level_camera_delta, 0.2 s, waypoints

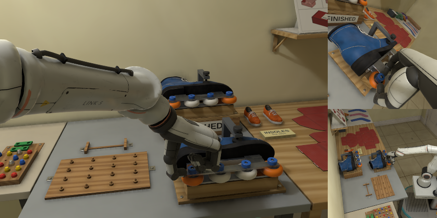R 51 426 584, 0 100 1, 91 -1 41, 14, tips 25 43 155, 25 94 157, 8 62 106, -14 57 94, -30 56 85. Base. Camera 516, -2 38 93, 100 5 0

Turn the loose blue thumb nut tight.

R514501509500500500499t499499500i500497499m500500500l500500500
